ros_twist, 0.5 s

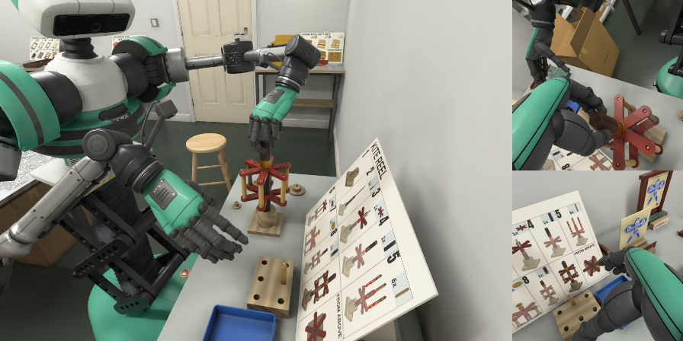R 526 -192 225, 42 51 -75, 77 -64 -1, 96, tips 15 -12 123, 21 106 124, 4 106 125, -13 107 122, -28 104 102. L 511 55 253, -1 1 -100, 41 91 1, 20, tips 15 -29 124, 24 -64 126, 6 -64 125, -10 -40 64, -21 -39 58. Base. Camera 722 -513 549, -33 79 -52, 93 37 -3

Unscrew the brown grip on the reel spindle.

right_twist: {linear: {x: 0.000, y: 0.000, z: 0.000}, angular: {x: 0.00, y: 0.00, z: 0.00}}
right_gripper: {position: 0.096}
right_thumb: {thumb_x: 0.000, thumb_y: 0.000, thumb_z: 0.000}
right_index: {index_x: 0.000, index_y: 0.000, index_z: 0.000}
right_middle: {middle_x: 0.000, middle_y: 0.000, middle_z: 0.000}
right_ring: {ring_x: 0.000, ring_y: 0.000, ring_z: 0.000}
right_little: {little_x: 0.000, little_y: 0.000, little_z: 0.000}
left_twist: {linear: {x: -0.001, y: 0.001, z: -0.001}, angular: {x: 0.00, y: -0.01, z: 1.26}}
left_gripper: {position: 0.005}
left_thumb: {thumb_x: 0.000, thumb_y: -0.003, thumb_z: -0.001}
left_index: {index_x: 0.000, index_y: 0.003, index_z: -0.002}
left_middle: {middle_x: -0.002, middle_y: 0.004, middle_z: -0.001}
left_ring: {ring_x: 0.000, ring_y: -0.001, ring_z: -0.009}
left_little: {little_x: 0.000, little_y: -0.001, little_z: -0.007}
cmd_vel: {linear: {x: 0.000, y: 0.000}, angular: {z: 0.000}}
